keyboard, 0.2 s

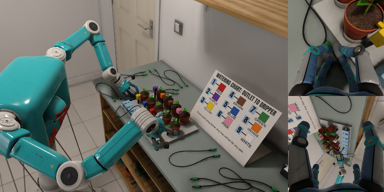R 61 754 796, 29 76 58, -94 12 31, 126, tips 0 -73 123, 72 0 123, 0 72 123, -72 0 123. L -54 981 1348, 70 71 -6, 44 -50 -74, 22, tips 0 17 122, 17 0 122, 0 -18 122, -18 0 122. Base. Camera 1003, 0 59 81, 100 0 0

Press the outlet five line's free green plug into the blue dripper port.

L> a5 r1 w9 thumb 0 6 3 index 8 0 4 middle 0 -7 4 ring -7 0 4
